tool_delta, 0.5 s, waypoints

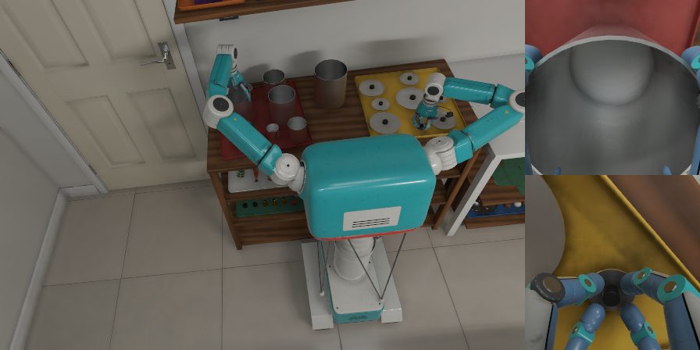R 548 1239 1128, 0 100 0, -100 0 -6, 23, tips 0 -18 123, 18 0 123, 0 18 123, -18 0 123. L -239 1118 1270, -1 100 -1, -52 -1 -86, 126, tips 0 69 122, 70 0 122, 0 -71 122, -70 0 122. Base. Camera 1267, -9 80 59, 99 11 0

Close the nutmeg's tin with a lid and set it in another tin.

R500499503500500499500t500500500i500500500m500500500r500500500 L501500494501501499483t500460504i434500496m500566495r566500496 B500500500
